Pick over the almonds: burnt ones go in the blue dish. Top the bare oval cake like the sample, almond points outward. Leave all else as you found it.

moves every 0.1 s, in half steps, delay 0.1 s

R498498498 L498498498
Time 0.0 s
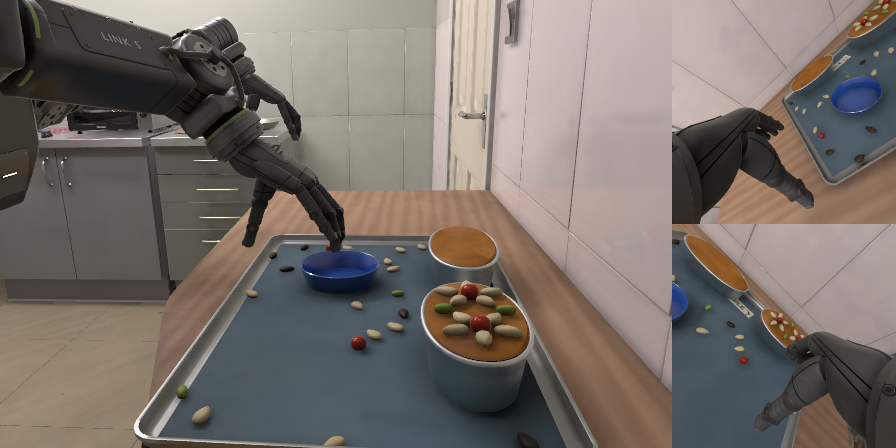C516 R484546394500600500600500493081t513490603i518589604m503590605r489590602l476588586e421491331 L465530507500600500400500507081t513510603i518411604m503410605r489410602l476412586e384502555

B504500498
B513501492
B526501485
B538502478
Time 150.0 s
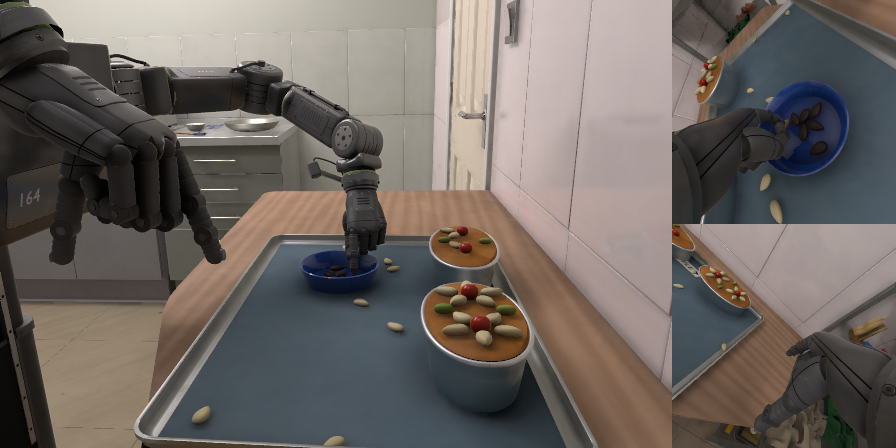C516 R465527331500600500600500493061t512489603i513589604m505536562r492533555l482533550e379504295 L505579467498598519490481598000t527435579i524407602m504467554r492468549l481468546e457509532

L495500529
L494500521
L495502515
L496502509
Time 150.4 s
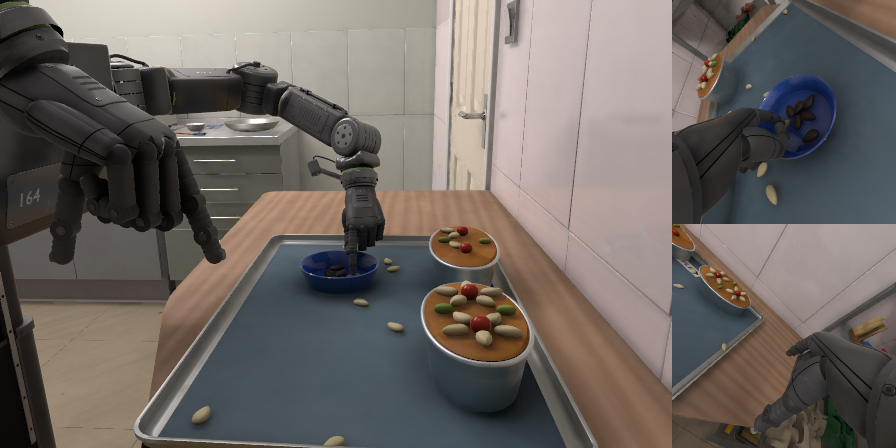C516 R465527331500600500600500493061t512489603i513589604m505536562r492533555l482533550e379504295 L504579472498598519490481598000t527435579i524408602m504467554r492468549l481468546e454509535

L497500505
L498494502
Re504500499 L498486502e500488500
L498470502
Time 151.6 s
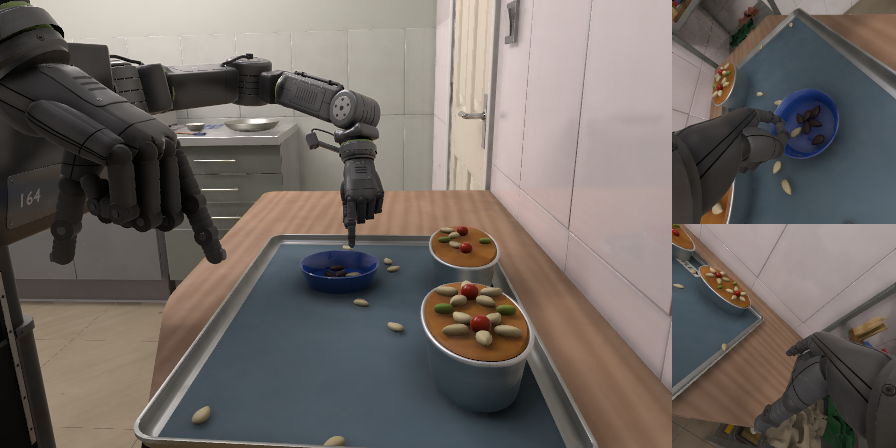C516 R465527331500600500600500493061t512489603i513589604m505536562r492533555l482533550e379504295 L504567472498598520490480597000t527435579i524408602m504467554r492468549l481468546e452505536

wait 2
Lt501501502
Lt500513513i497500501m500499501r500500501
Lt495537525i493502501m501499504
Lt490560523i490503501m501498506r500499504l501500501
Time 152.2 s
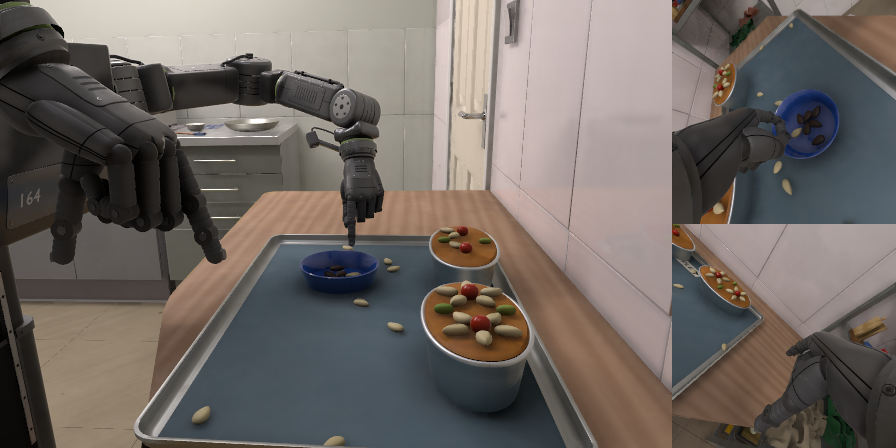C516 R465527331500600500600500493061t512489603i513589604m505536562r492533555l482533550e379504295 L504566472498598520490480597000t527437583i523408602m504467554r492468549l481468546e452505536

Lt488562512m501499505l501499503
Lt489544501m500498505l501500502
Lt493523497
Li499501500r500500501l500500501
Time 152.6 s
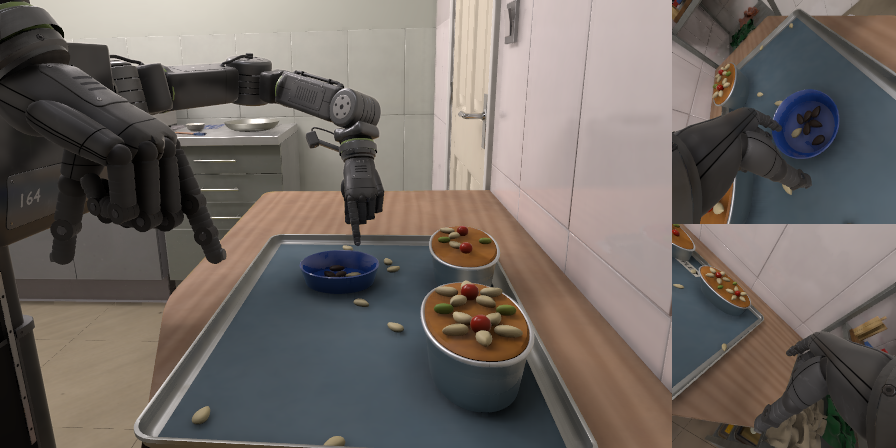C516 R465527331500600500600500493061t512489603i513589604m505536562r492533555l482533550e379504295 L504566472498598520490480597052t516501606i514410603m505465560r492467553l482468548e452505536

hold
hold
Lt500501500r500499501l500499501
hold
hold
Lr500499501
Lr500500501
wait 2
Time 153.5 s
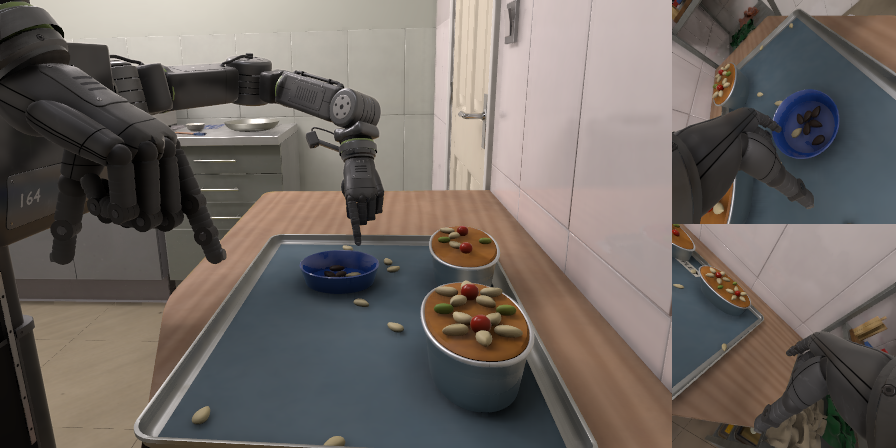C516 R465527331500600500600500493061t512489603i513589604m505536562r492533555l482533550e379504295 L504566472498598520490480597061t513510603i513411603m505464562r492466555l482467550e452505536

hold
L498502498t500495501i500509499
L499504496500500498500t500491500i500517490
L499506492497500496500t500488495i500517487
L497508486497498494500t500487488i500512489
L497512482494498491500t500488487i501510495
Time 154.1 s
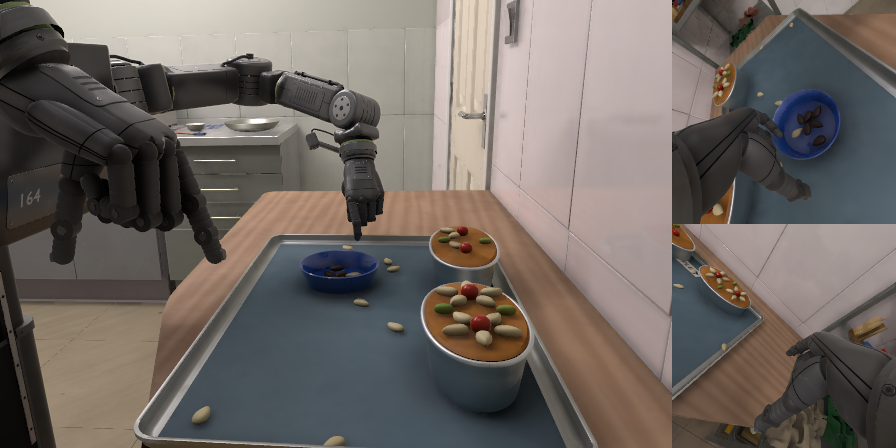C516 R465527331500600500600500493061t512489603i513589604m505536562r492533555l482533550e379504295 L504567472499598519490481598043t513502603i513428596m505464562r492467556l482467550e452505536

L496516478494498487500t500489491i501511500
L495520474491498483500t501489496i501505500
L497522470489498482500t501490498i501505500
L497524470488498478500t500496500
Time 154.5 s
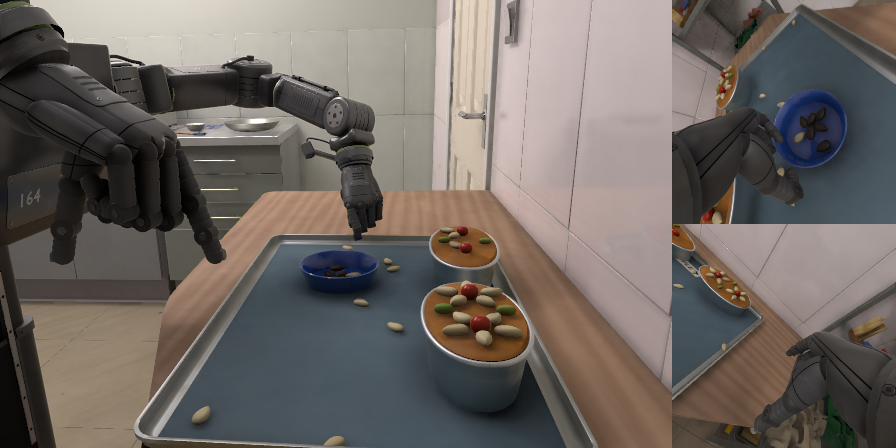C516 R465527331500600500600500493061t512489603i513589604m505536562r492533555l482533550e379504295 L504569468504599516487485598023t513487591i514440592m505464562r492467556l482467550e452506536

L496526468487498476500t500499500i500503500
L495528470488498478500
L495528474488498480500t501497500
L496526480491500483500t500499500i500501500
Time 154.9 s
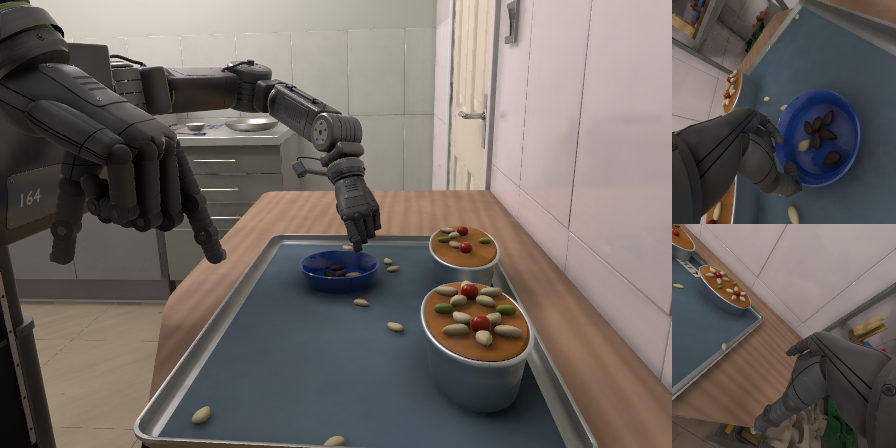C516 R465527331500600500600500493061t512489603i513589604m505536562r492533555l482533550e379504295 L504574463516598510485493599017t514482591i514443591m505464562r492467556l482467550e451508537

L497524486494500487500t500497499i500504499m500500498r500499498l501500499
L497520492494500491500t500499500i500501500m500499500r500499500l501500500
L497514496t500497499i500502499m500500499r500500499
L498508498t501499500i500498500m500500501r500500501e502498500
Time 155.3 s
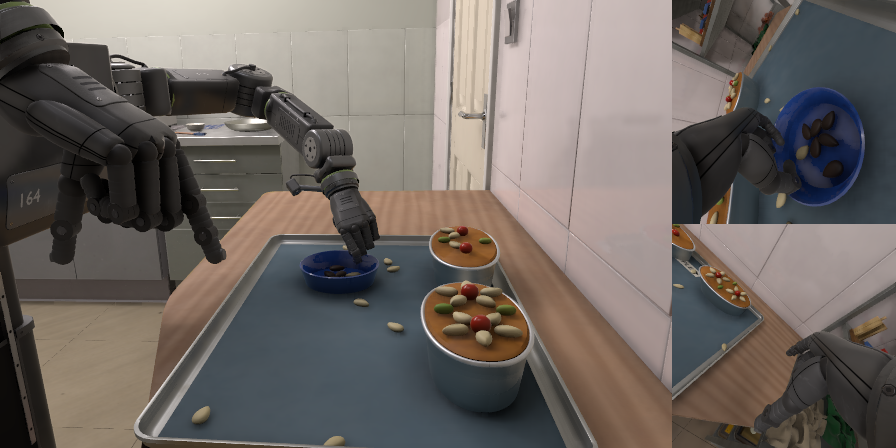C516 R465527331500600500600500493061t512489603i513589604m505536562r492533555l482533550e379504295 L504578460525597505484499599013t514480590i514445591m505463561r492466555l482467549e451511537

Le506492497
L498500500
hold
hold
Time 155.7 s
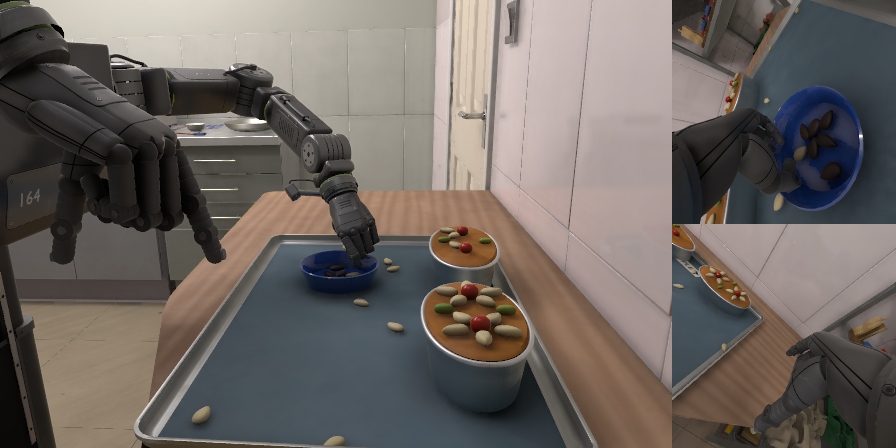C516 R465527331500600500600500493061t512489603i513589604m505536562r492533555l482533550e379504295 L504579459525597505484499599013t515479590i515443591m505464562r492466555l482467550e451510537

hold
L498510500
L498522500
L498530500
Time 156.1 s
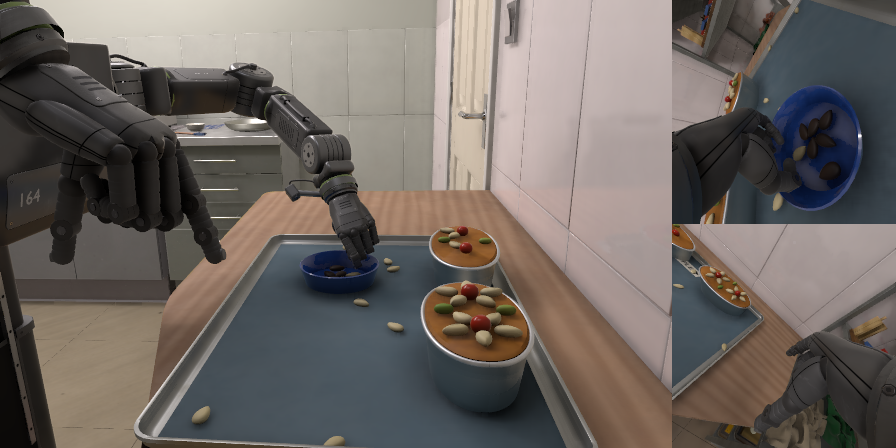C516 R465527331500600500600500493061t512489603i513589604m505536562r492533555l482533550e379504295 L504580459525597505484499599013t515479590i515443591m505464562r492466555l482467550e451510537

L498530500t500497500i500502500
L496526501t500495500i500504500
L498518500
Li501504500
